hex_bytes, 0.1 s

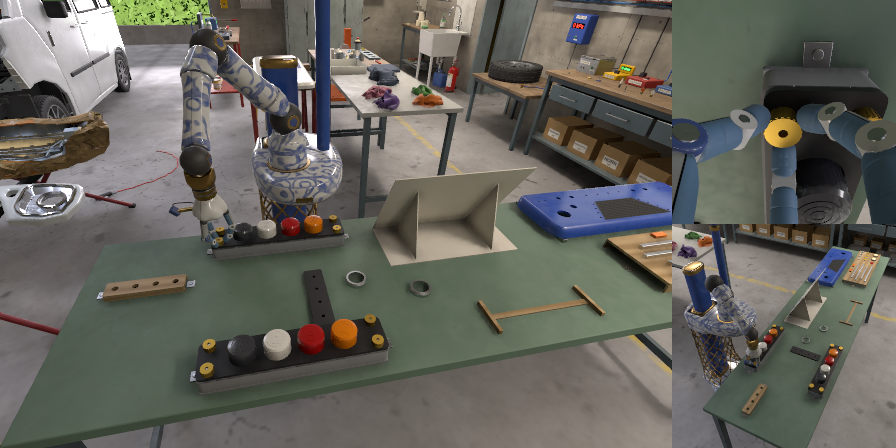R -333 633 838, 4 100 4, 28 -5 96, 21, tips 0 -19 147, 16 9 148, -16 9 148. Base. Camera 700, 1 57 82, 100 -1 0

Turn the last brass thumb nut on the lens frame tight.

800800800800800800F6680083C7EC7C47E37E98157EF7EA800800800
